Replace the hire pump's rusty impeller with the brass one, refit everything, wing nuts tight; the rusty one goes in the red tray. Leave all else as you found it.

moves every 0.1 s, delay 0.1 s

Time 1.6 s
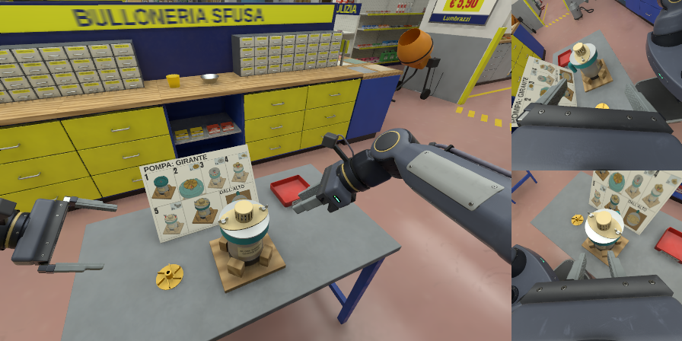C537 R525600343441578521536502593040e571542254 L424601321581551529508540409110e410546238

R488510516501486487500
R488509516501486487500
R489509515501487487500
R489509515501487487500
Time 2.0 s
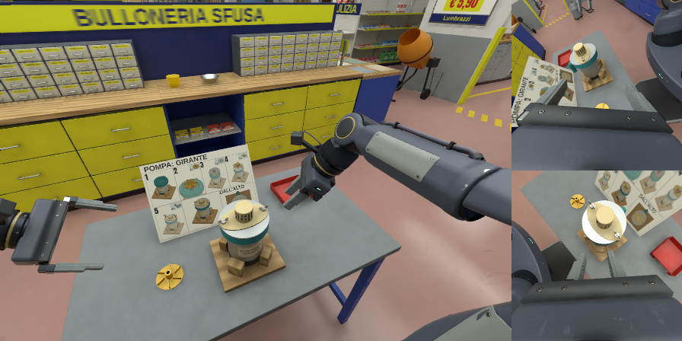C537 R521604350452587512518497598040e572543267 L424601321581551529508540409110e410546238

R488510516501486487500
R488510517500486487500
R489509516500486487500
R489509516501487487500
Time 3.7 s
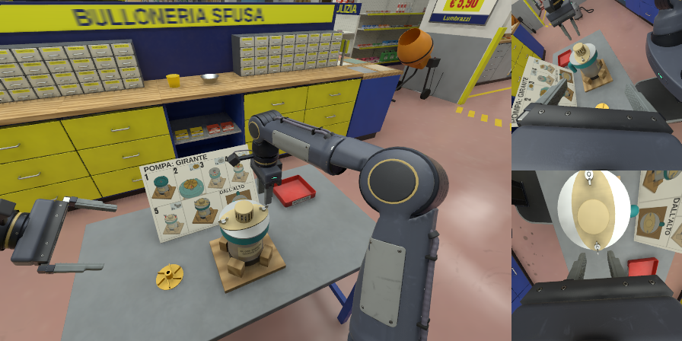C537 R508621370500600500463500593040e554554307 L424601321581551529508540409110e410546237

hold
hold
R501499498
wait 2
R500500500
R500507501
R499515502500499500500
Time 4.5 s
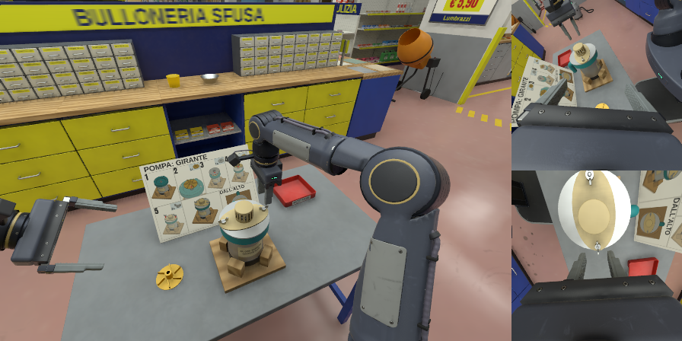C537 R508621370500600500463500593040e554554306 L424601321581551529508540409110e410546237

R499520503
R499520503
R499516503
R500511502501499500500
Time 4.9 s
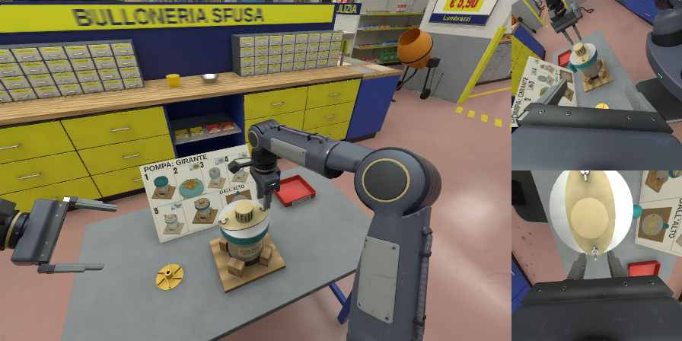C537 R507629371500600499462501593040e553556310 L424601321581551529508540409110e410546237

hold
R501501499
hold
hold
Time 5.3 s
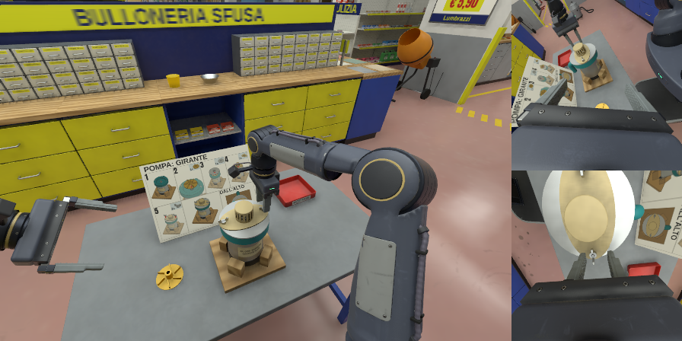C537 R507631372500600500461500592040e553556310 L424601321581551529508540409110e410546237

R508499506
R514499513
R508500517
R496499517
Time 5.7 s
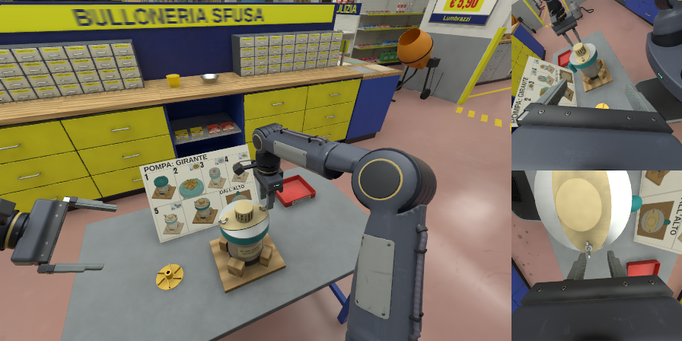C537 R511631376500600500462500592040e553557311 L424601321581551529508540409110e410546237

R486499511
R479499503
R477499492
R480499485e497498498
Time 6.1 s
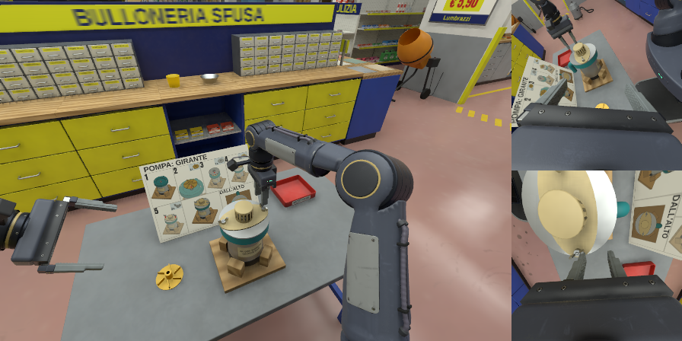C537 R505631379501600500461500592040e549560315 L424601321581551529508540409110e410546237

R490499480
R504499480
R515499486 L501499499
R522499495
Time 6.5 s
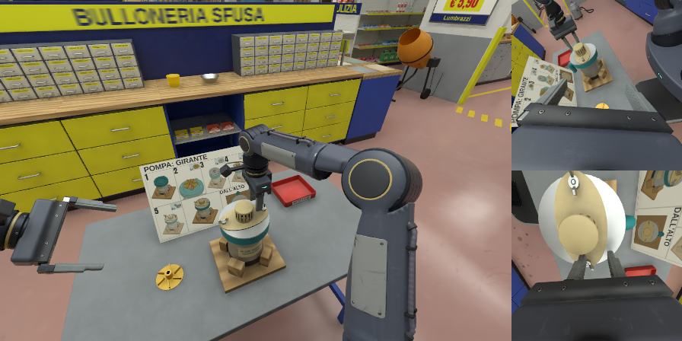C537 R502631372500600501461499592040e550558312 L424601321581551529508540409110e410546237

R523499506
R521499514
R510499518
R497499517
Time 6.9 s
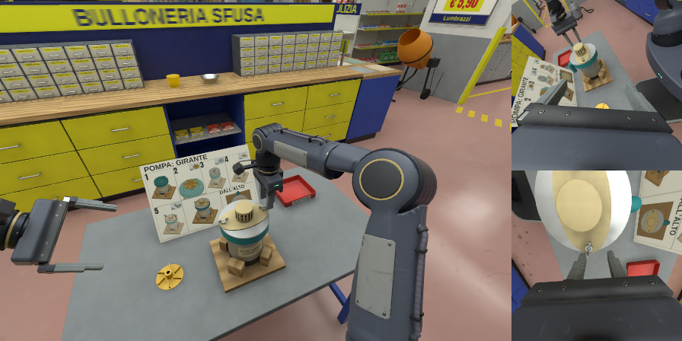C537 R510631376500600500462500592040e554557311 L424601321581551529508540409110e410546238

R486499511
R479499502
R477499491
R480499485
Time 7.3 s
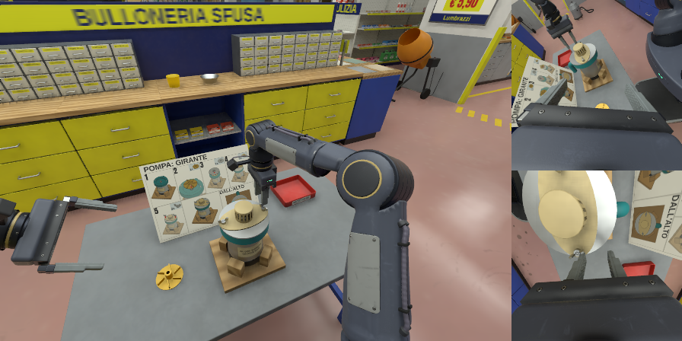C537 R504631378500600500461500592040e548560315 L424601321581551529508540409110e410546237

R490499480
R504499480
R514499486
R522499496
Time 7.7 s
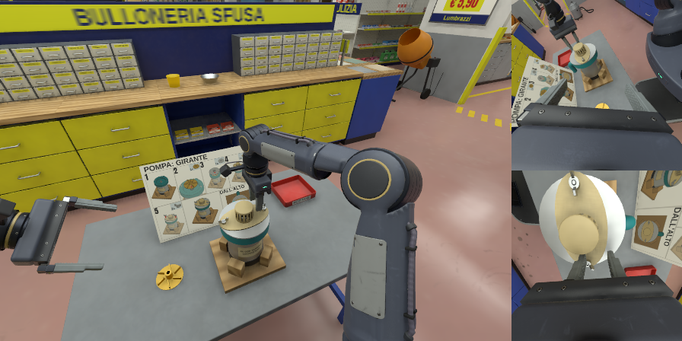C537 R503631372500600501461499592040e551557311 L424601321581551529508540409110e410546237

R524499507
R522499513
R511500518e501510512
R497500517
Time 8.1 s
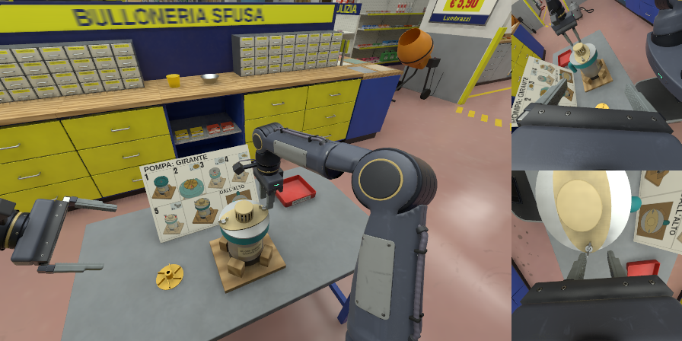C537 R511631376500600500462500592040e553557311 L424601321581551529508540409110e410546238

R486499511
R479499502
R477499492
R480499485
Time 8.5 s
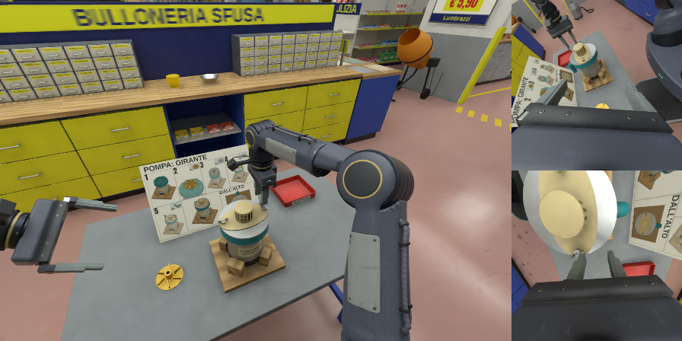C537 R504631378501600500461500592040e548561315 L424602321581551529508540409110e410546237

R489499480
R503498480
R515498486
R522499496
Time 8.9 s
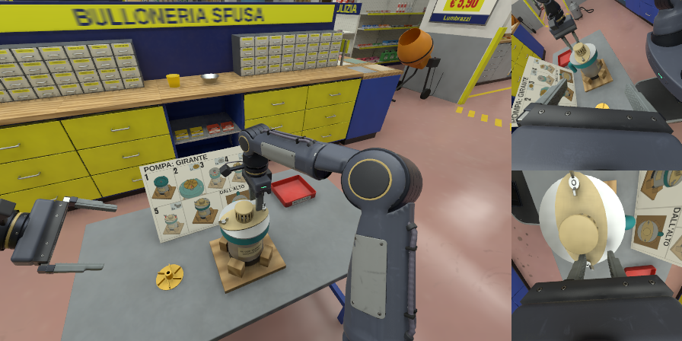C537 R502631372500600501461499592040e550558312 L424602321581551529508540409110e410546237

R524500506
R522500513
R510499517
R497499517
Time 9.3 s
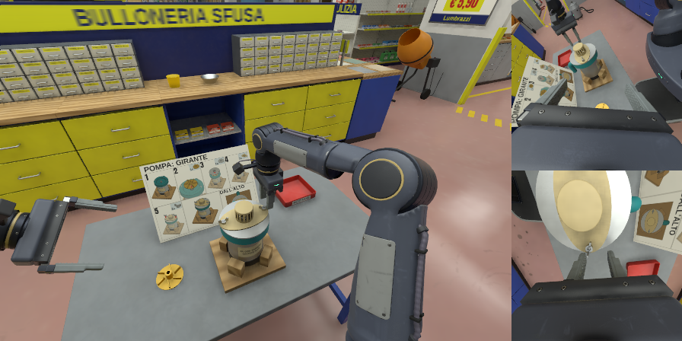C537 R510631376500600500462500592040e553557311 L424601321581551529508540409110e410546238

R486499511
R479499502
R477499492
R480499486
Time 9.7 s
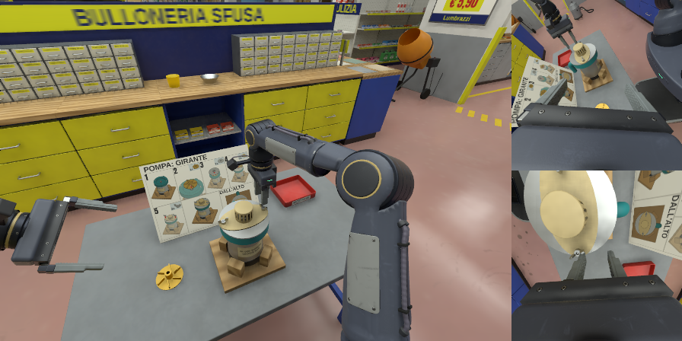C537 R504631378501600500461500592040e548560315 L424601321581551529508540409110e409546237

R488499480
R503499480e511492490
R515498486
R521499495
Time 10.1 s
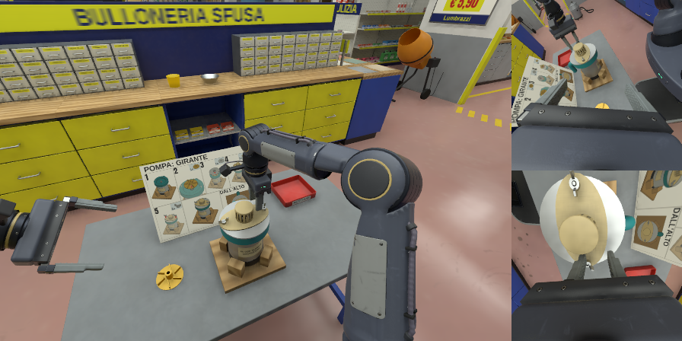C537 R502631372500600501461499592040e550558312 L424602321581551529508540409110e410546237

R517499499
hold
hold
hold
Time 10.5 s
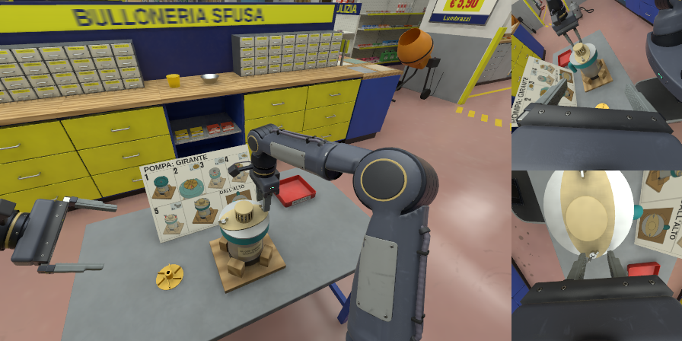C537 R507630372500600500461500592040e553556310 L424602321581551529508540409110e410546237

R502501496500500500496
R503503492500500500484
R503505493
R502505497
R501503499
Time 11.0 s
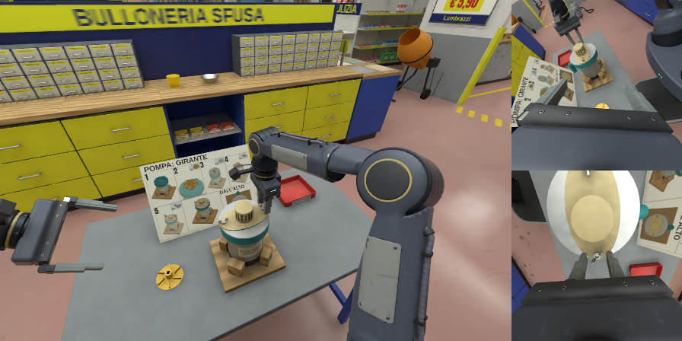C537 R508632370500600500461500592029e554556309 L424602321581551529508540409110e410546238

hold
hold
R500499499500500500476
hold
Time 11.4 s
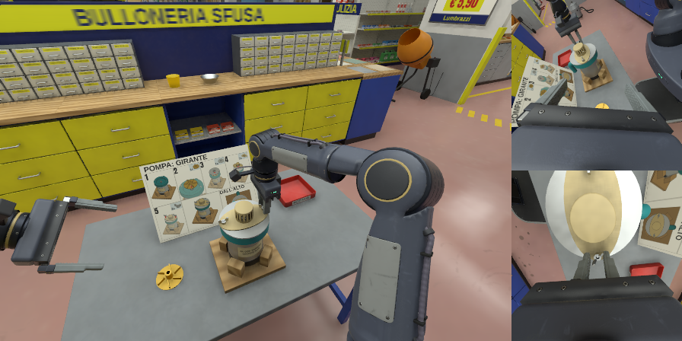C537 R508633370500600500462500592024e554556309 L424602321581551529508540409110e410546237

hold
hold
hold
hold
R501499498500478500500
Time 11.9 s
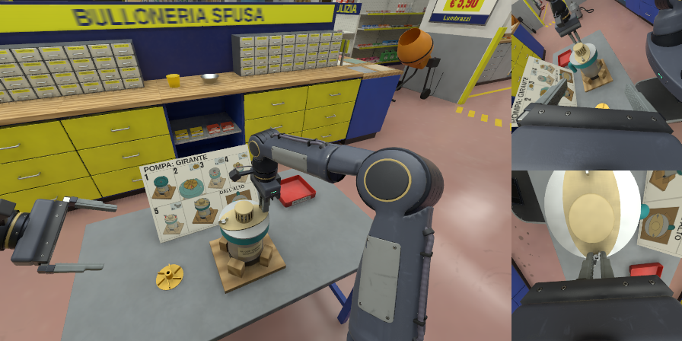C537 R508633370500600500462500592012e554556309 L424602321581551529508540409110e410546237

R501499498500456500500
R501499498500448500500
R501499498500445500500e510508507
R501499498500445500500
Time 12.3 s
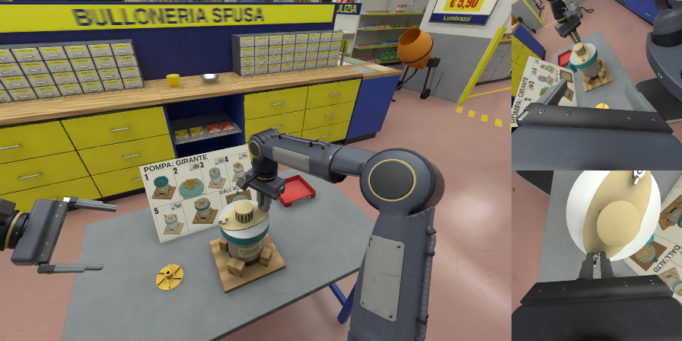C537 R508633370500600501411499545012e557558310 L424601321581551529508540409110e410546237

R501499498499449500500
R501497498499468500500
R501496498
R501497498500498500500
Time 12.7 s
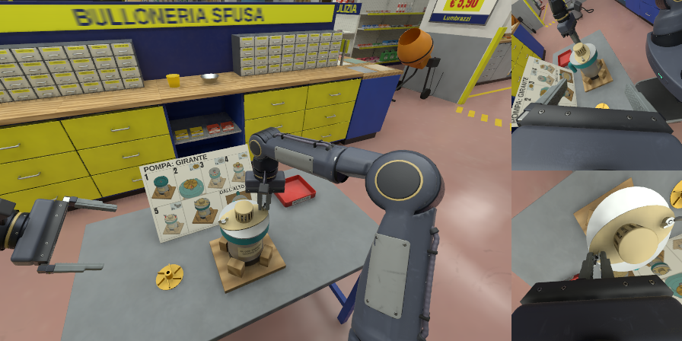C537 R508632370499600500400499498012e559559312 L424601321581551529508540409110e410546237

hold
hold
R502489499
R504480501
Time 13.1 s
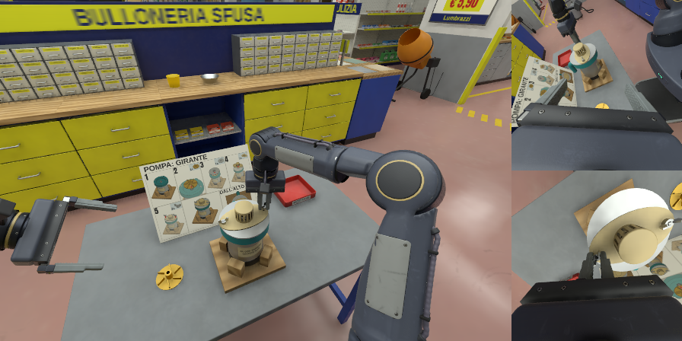C537 R508632370499600500400499498012e559559311 L424601321581551529508540409110e410546237

R512481509500505500500
R521489518500511500500
R531494528500515500500
R538496533500517500500
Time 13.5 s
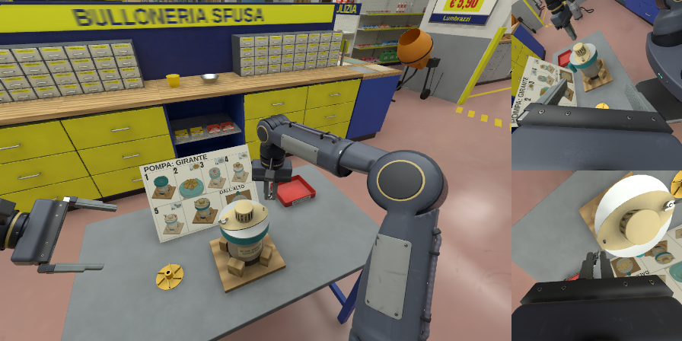C537 R516625377499600500401499511012e560560312 L424601321581551529508540409110e410546238

R540499534500518500500
R538503532500519499500
R534511528500519499500e503519517
R527519523500518500500
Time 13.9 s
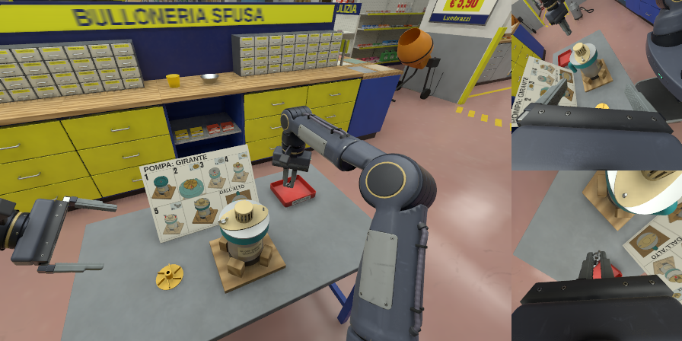C537 R531625390500600499406500535012e560564317 L424601321581551529508540409110e410546237

R520526517501518500500
R514532512501519500500
R509539507501519500500
R506545504501519500500
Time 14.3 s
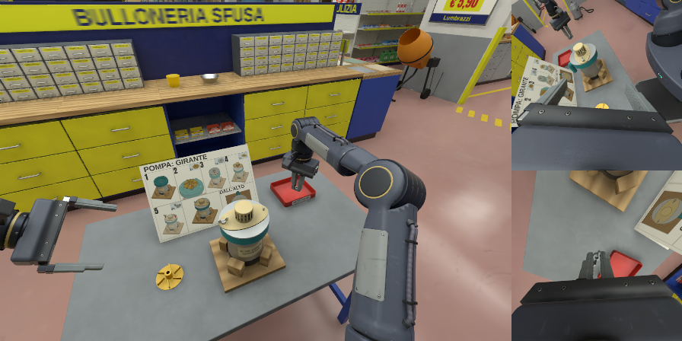C537 R539638397499600500420500560012e562571322 L424601321581551529508540409110e410546237

R503549501501518500500
R501551500500518500500
R500552499500518500500
R500548499501517500500e500518512
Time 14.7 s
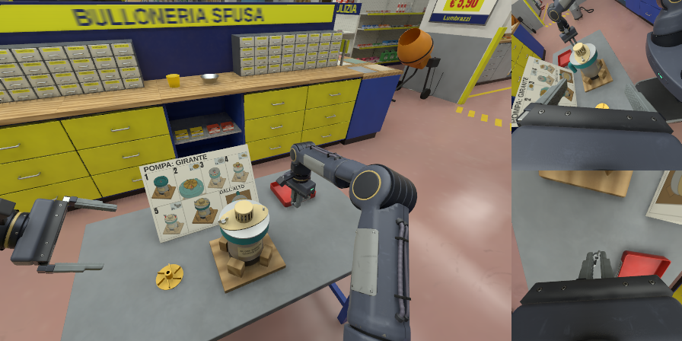C537 R540663398500600500442500582012e562578327 L424601321581551529508540409110e410546237

R500543499501511500500e501519511
R500539499500505500500
R501530499
R501522499
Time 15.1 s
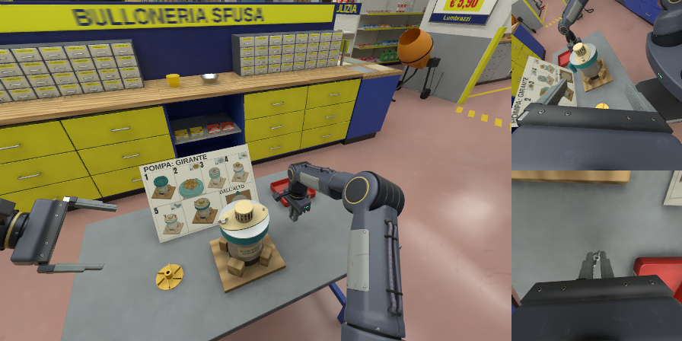C537 R540679398500600500451500587012e562584330 L424601321581551529508540409110e410546237

R500515499
R500510499
R500507499
R500506499
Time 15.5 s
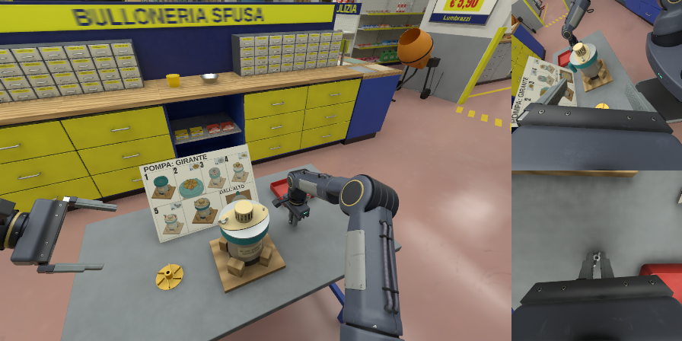C537 R540685398500600500451500587012e562588332 L424601321581551529508540409110e410546237

R500504499
hold
hold
R500501500501500500518
hold
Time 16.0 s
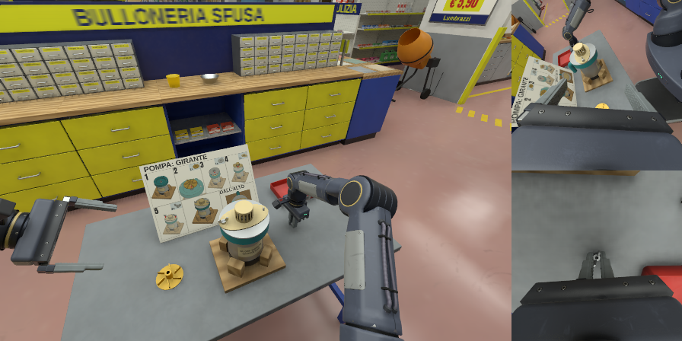C537 R540686398500600501451499587012e562589333 L424601321581551529508540409110e410546237

hold
hold
R500499499
hold
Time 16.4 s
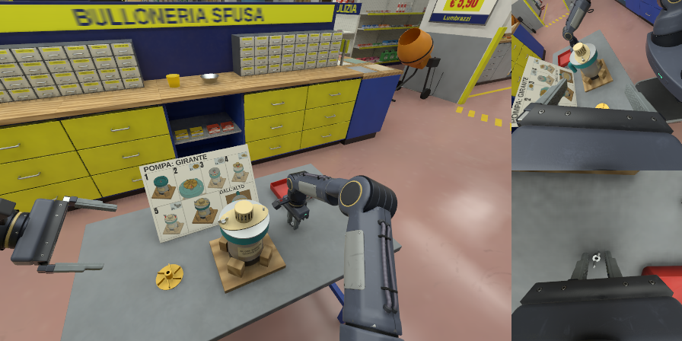C537 R540687398500600501451499587030e562589333 L424601321581551529508540409110e410546237

hold
hold
R500490499
R500479499500500500510
R500466499
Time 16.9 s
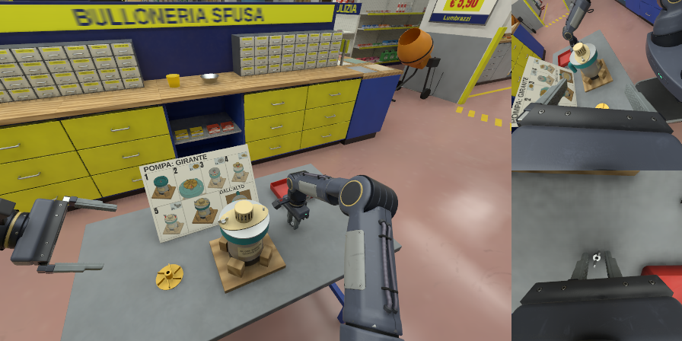C537 R540685398500600501451499587030e562588332 L424601321581551529508540409110e410546237

R500457499
R500450499500501500500
R499447499e502482489
R500447498499501500500
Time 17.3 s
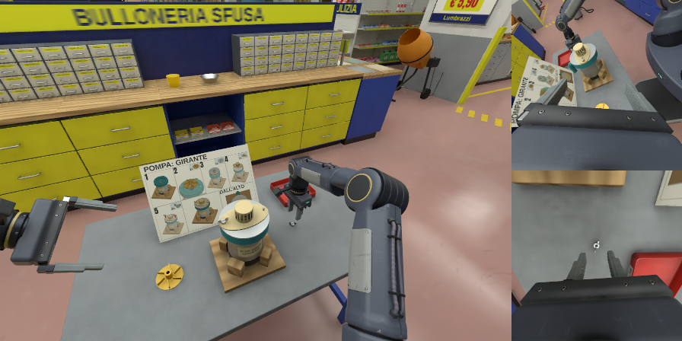C537 R540668398500600501452499588040e562579328 L424601321581551529508540409110e410546237

R501446499499502500500
R498448498
R496448496500502500500
R491449492
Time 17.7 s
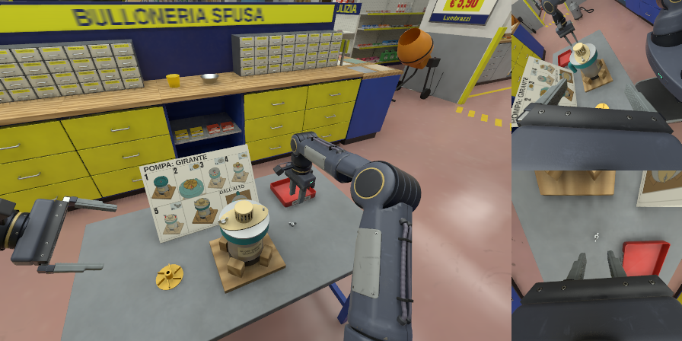C537 R539643397500600500453500589040e561570322 L424601321581551529508540409110e410546237

R484453488499502500500
R475458483
R469467478500502500500
R463476474500502500500
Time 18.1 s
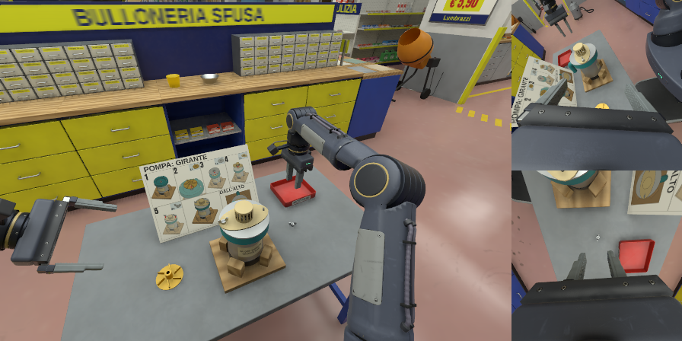C537 R532625393500600500456500590040e557565318 L424601321581551529508540409110e410546237

R460484471
R458491471500501500500e492490490
R457495470500502500500
R457497469
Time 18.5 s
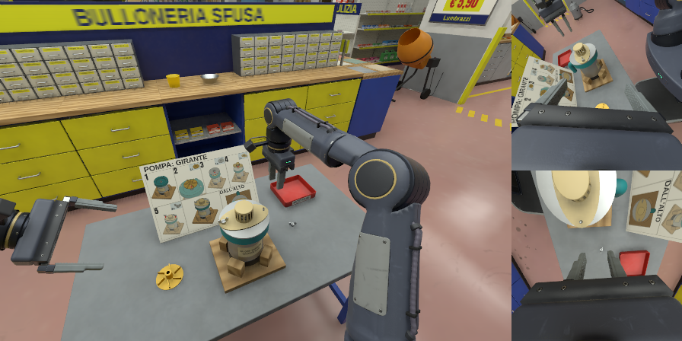C537 R513617380500600500458500591040e552558312 L424601321581551529508540409110e410546237

R457497470500501501500
R457497470500501501500
R457497470500502500500
R459498471
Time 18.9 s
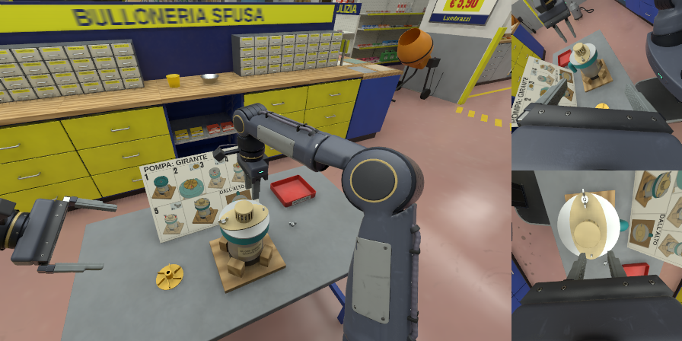C537 R496617369500600500460500592040e547555309 L424601321581551529508540409110e410546237

R463500474500501500500
R472506480
R481511486
R491512493
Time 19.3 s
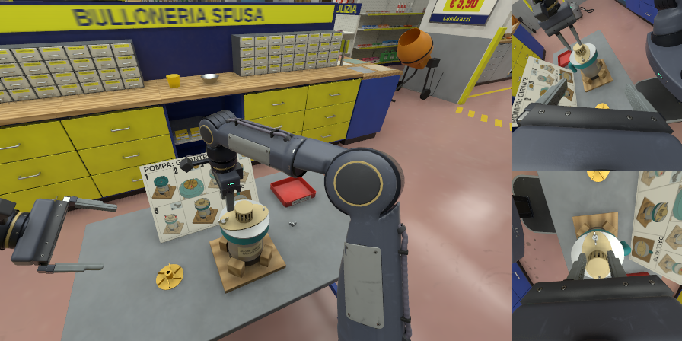C537 R479618358500600500462500592040e539554308 L424601321581551529508540409110e410546238

R498510497
R501506499
hold
hold
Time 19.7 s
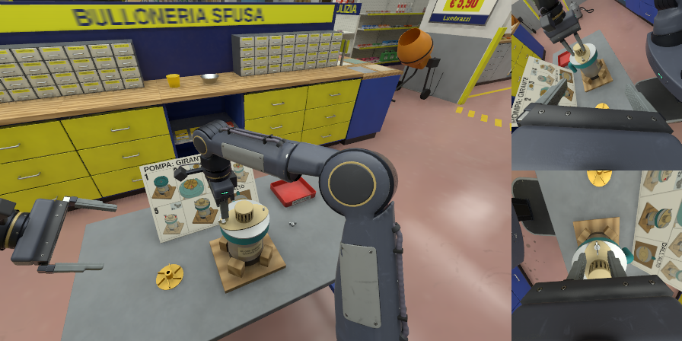C537 R478622357500600500462500592040e539555308 L424601321581551529508540409110e410546238

hold
R501506498e503503504
R502513497
R503518496500501500500
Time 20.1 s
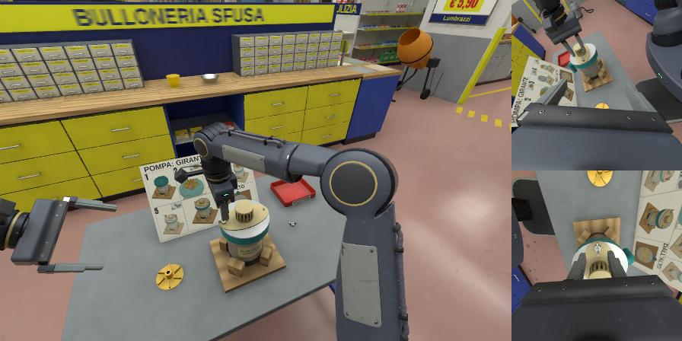C537 R478625357500600500461500592040e540555309 L424601321581551529508540409110e410546238

R502517495
R502514496
R502509498
R501504498
